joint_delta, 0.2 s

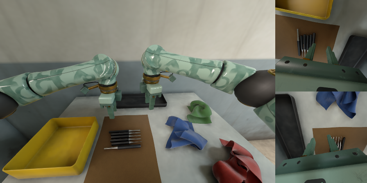R joints 118 16 -88 80 141 -120 0, 569 -56 963, 1 0 -100, -97 -26 -1, 40. L joints 112 28 -84 96 139 -122 20, 535 113 940, 0 1 -100, 100 0 0, 36. Torso joints 190. Base. Head 0 32. Camera 226 0 1244, 85 0 -52, 0 -100 0

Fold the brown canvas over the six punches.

R500501500501499500500500 L500499500499500500500500 B499502537 E499500
